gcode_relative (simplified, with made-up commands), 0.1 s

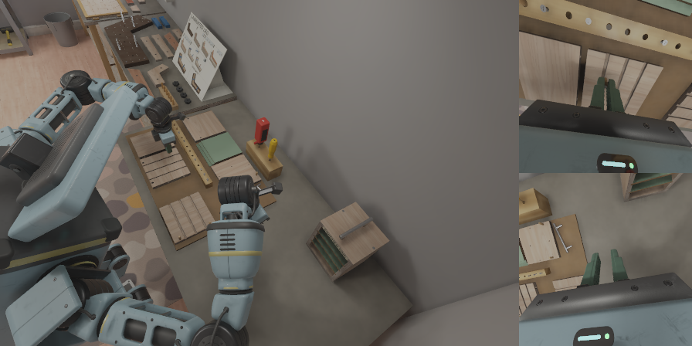R 547 -324 243, 40 -6 -91, -16 -99 0, 20. L 518 198 78, 1 0 -100, -16 -99 0, 6. Base. Camera 243 -559 944, 46 40 -79, 75 -65 11

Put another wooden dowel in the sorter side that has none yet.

T2 G91 G1 X-18.7 Y-12.2 Z-0.9 A0.0 B0.0 C0.0 S0.0
